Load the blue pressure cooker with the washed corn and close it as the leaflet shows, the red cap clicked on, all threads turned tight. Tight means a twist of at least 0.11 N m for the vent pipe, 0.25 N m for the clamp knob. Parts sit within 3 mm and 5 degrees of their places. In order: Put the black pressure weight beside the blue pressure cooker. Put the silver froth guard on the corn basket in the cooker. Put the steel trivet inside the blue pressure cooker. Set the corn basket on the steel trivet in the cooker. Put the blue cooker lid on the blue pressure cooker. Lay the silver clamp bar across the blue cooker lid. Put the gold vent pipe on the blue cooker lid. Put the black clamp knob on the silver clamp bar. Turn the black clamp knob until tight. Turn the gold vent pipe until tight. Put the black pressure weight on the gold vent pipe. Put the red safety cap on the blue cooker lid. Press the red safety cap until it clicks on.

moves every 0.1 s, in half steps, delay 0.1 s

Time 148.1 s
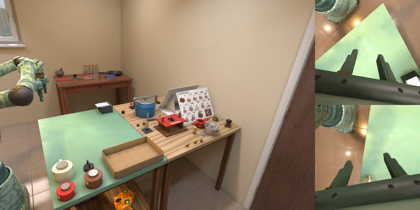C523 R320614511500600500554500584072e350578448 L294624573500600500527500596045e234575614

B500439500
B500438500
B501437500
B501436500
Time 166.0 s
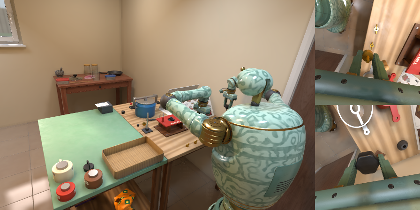C523 R657635592501600501460499592048e710589542 L585637522500600501442499581024e525588484

R426440428498452500500 L444416432498482500500
R428440427498452502500 L447420435498482500500
R428438429498452502500 L461440452498486500500
R428438431498452500500 L474462469498492500500
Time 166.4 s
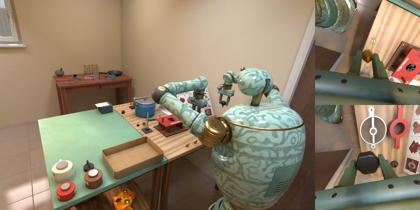C523 R641621576500600501430500572048e705581543 L573620509500600501431499572024e513574469

R430440433500452500500 L486480483498496500500
R435444435500454500500
R450456449498466500500
R468472467498480502500
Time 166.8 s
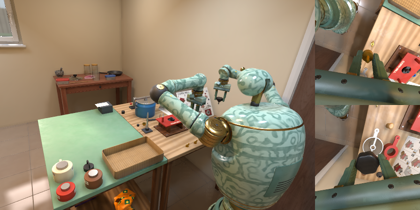C523 R626609562501600501410500543048e695572543 L570616505500600500429500571024e510570464

R484486486498490502500
hold
hold
hold
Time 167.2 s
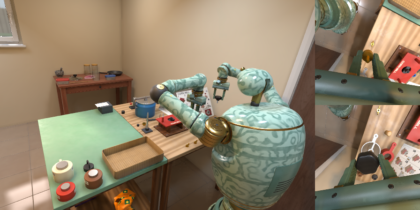C523 R623606559500600500407500537048e692569543 L570616506500600500429500571024e510570464

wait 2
B499501499
B498503498
R500498496 B498505497
R500498496 B497506496
B495508495
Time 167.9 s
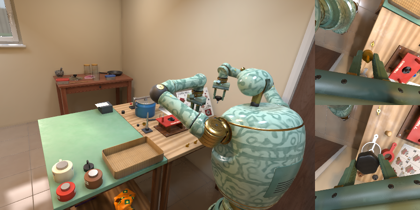C523 R623606558500600500407500538048e691569541 L570616505500600500430500571024e510570464

B494510494
B493512492
B491514491
B490516490
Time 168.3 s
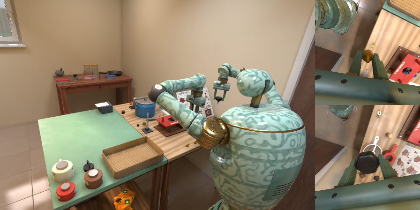C523 R623606554500600500408500540048e691569536 L568616502500600500431500572024e508570462

B490517489
B489519488
B488521487
B487523485
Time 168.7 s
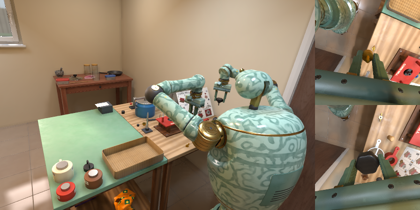C523 R622606549500600500409500542048e689570527 L566616498500600500433500574024e504570459

B486525484
B485526484
B484527483
B483529481
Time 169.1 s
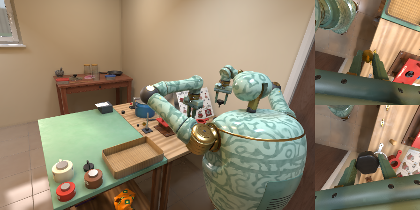C523 R620607538500600500412500547048e687570514 L562616490500600500437500578024e498570455

B482531480
B481533480
B481534479
B480535477
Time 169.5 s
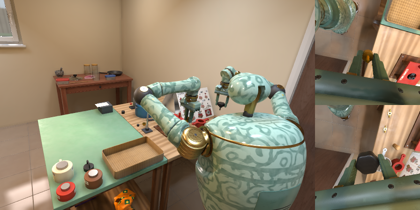C523 R617607526500600500415500552048e682570498 L556616482500600500442500581024e491570451

B479536476
B478538476
B478539476
B477541475
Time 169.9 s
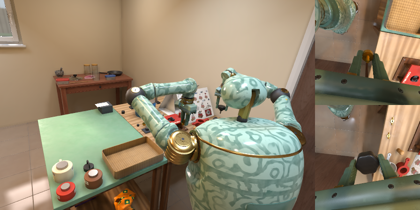C523 R613607512500600500419500558048e676570480 L549616472500600500448500585024e481570446

B476542474
B476543473
B476543472
B475544471
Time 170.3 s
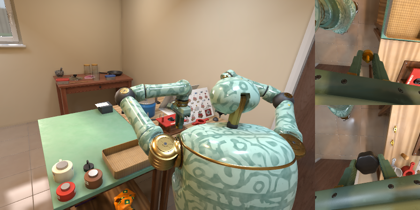C523 R607606497500600500424500565048e667570459 L540616462500600500455500589024e470570442

B474546471
B473547471
B473547470
B473548470
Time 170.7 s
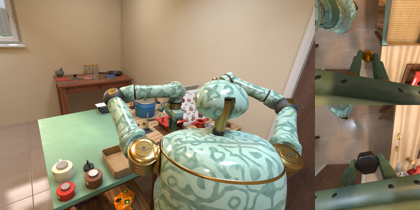C523 R599606480500600500430500571048e656570438 L529616452500600500463500593024e458570438

B473549469
B473549469
B472549469
B472550468
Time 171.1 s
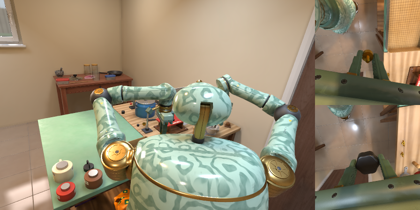C523 R589606464500600500437500578048e642570416 L517616442500600500472500596024e445570435

B472551468
B471551468
B471551468
B471551468
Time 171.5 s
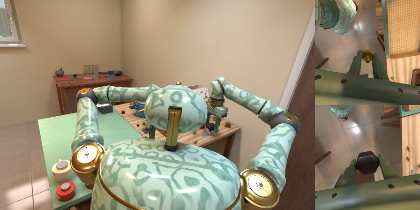C523 R577607448500600500445500583048e625570395 L503616434500600500482500598024e431570433

B471551468
B472551467
B472552467
B471552468
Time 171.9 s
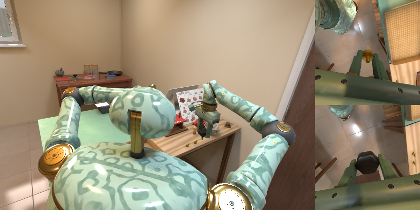C523 R564606432500600500453500589048e606570376 L489616426500600500492500600024e417570433

B471551468
B472550468
B472550468
B472550469
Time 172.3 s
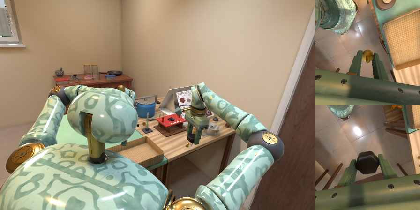C523 R548606419500600500463500593048e584569358 L473616420500600500502500600024e402570434

B472550469
B472549469
B473548470
B474547470
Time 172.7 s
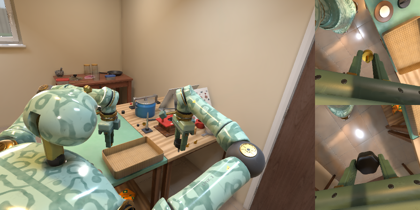C523 R532606407500600500472500596048e562570343 L457616415500600500511500599024e388570437

B474546470
B474546471
B474545472
B475544472
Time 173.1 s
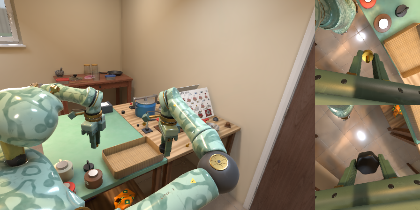C523 R517607398500600500481500598048e541570331 L443616413500600500520500598024e376570440

B476543473
B476542473
B477541474
B477540475
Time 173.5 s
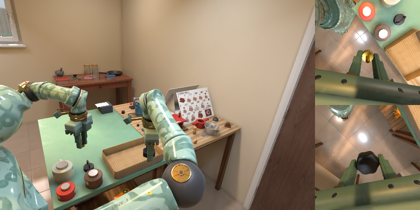C523 R501607390500600500489500599048e519570322 L429616412500600500529500596024e364570444

B478539476
B479537476
B480535477
B480534478
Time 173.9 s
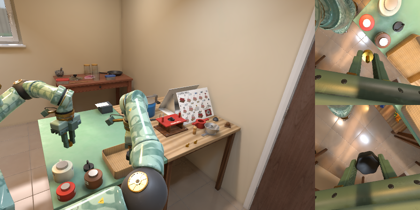C523 R486606385500600500497500600048e500570315 L416616411500600500536500593024e354570449

B481533479
B482532480
B483530481
B484528483
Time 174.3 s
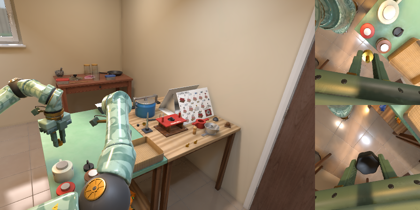C523 R474606381500600500503500600048e482570311 L405616412500600500542500591024e346570454

B484527483
B485525484
B486523485
B488521486
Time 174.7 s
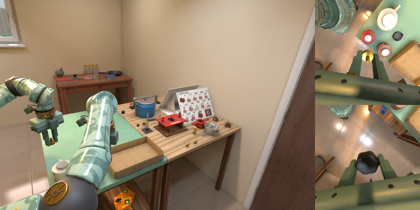C523 R463606378500600500508500600048e468570308 L396616413500600500547500588024e340570458

B489520487
B489518489
B490517490
B492515491
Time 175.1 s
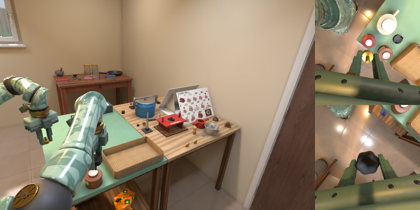C523 R456607377500600500512500599048e457570306 L390616414500600500550500587024e335570461

B493513492
B493510493
B494509494
B496507495
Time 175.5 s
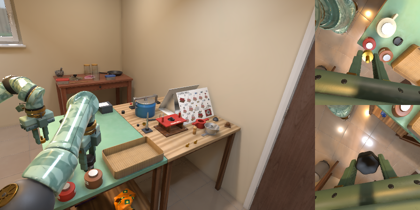C523 R450607376500600500515500599048e450570305 L386616415500600500552500585024e332570463

B497505497
B498503498
hold
B500502500
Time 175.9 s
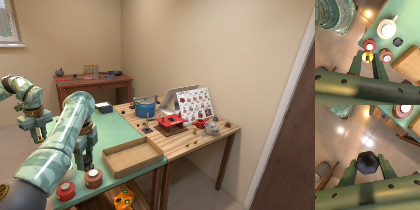C523 R448607376500600500516500599048e447570305 L384616415500600500553500585024e331570464

B500505500
B500510500
B500514500
B500518500
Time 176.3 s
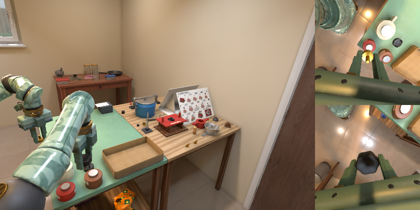C523 R447607377500600500516500599048e446570307 L383616416500600500553500585024e329570466

B500521500
B501525499
B501530499
B500534500
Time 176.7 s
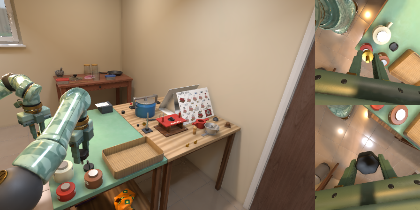C523 R442607385500600500516500599048e441570314 L378616424500600500553500585024e324570474

B500537500
B501540500
B501544499
B500547499
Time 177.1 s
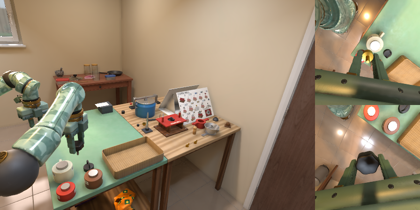C523 R432606398500600500516500599048e431569327 L368616438500600500553500585024e315570487

B500549500
B501552500
B501555499
B501558499
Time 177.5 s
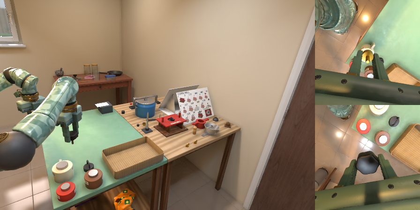C523 R419606415500600500516500599048e418569345 L355616455500600500553500585024e302570504

B500559500
B500561500
B501563499
B501564499
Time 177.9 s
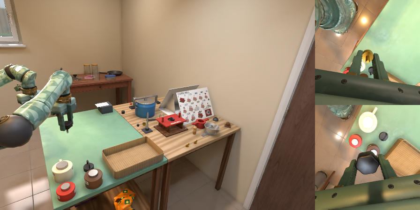C523 R404606436500600500516500599048e403570366 L340616476500600500554500584024e287570526

B501565499
B501566499
B501566499
B500566500
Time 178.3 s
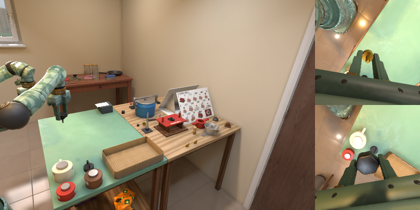C523 R387607459500600500517500599048e386570389 L324616500500600500554500584024e271570549

B500566500
B501566499
B501566499
B501565499
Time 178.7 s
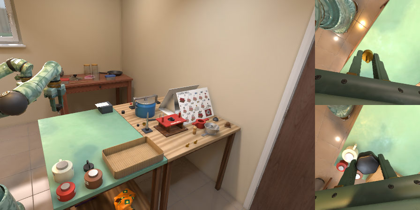C523 R370606483500600500517500599048e369569412 L306616523500600500554500584024e254570573

B501564500
B501563500
B500561499
B500559499
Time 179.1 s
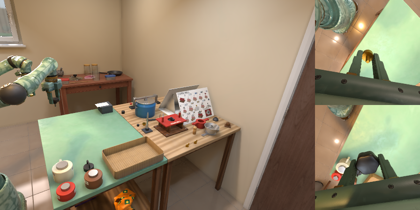C523 R354606506500600500517500599048e352569436 L290616547500600500554500584024e237570596

B501557499
B501554500
B501552500
B500549500
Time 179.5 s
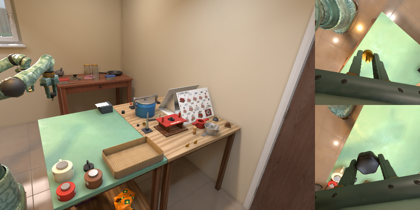C523 R339606527500600500517500598048e337569456 L275616567500600500554500584024e223570617

B500546499
B501543499
B501540499
B500537500
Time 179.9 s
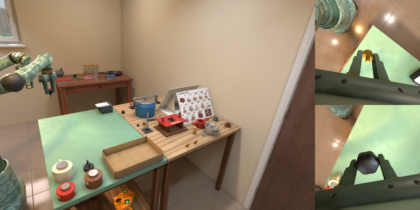C523 R328606542500600500518500598048e325569473 L265616582500600500554500584024e211570634

B500533500
B500529500
B500525500
B501521500
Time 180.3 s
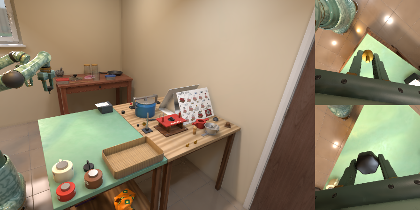C523 R318606556500600500518500598048e316569485 L255616596500600500555500584024e202570646

B501517500
B500513500
B500509500
hold
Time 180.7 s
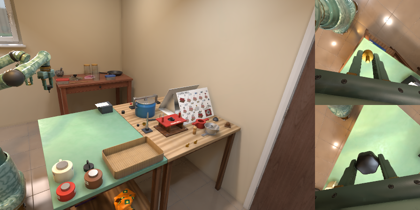C523 R314607562500600500518500598048e312570491 L251616603500600500555500584024e198570653

B500502498
B500505493
B500509487
B500514480
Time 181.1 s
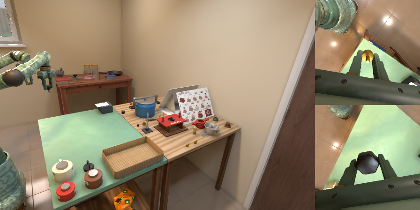C523 R314607562500600500519500598048e311569492 L251616603500600500555500583024e198570654

B501520473
B501524466
B501528460
B502533454
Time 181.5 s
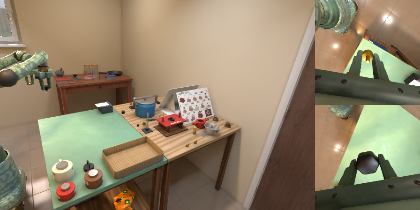C523 R311607559500600500526500596048e303570489 L252616605500600500562500579024e204570660

B502537448
B502540443
B503544438
B504547433
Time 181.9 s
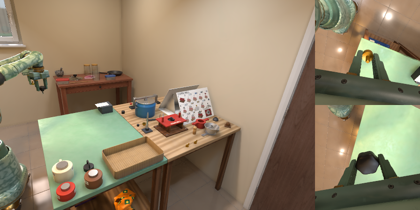C523 R307607553500600500541500591048e288570485 L255616608500600500573500568024e216570669

B504550430
B504552426
B505554423
B505556421
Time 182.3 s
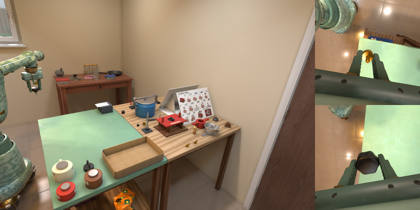C523 R299606545500600500560500580048e266570483 L261616610500600500586500551024e236570678

B505557419
B505558418
B505558418
B505558417
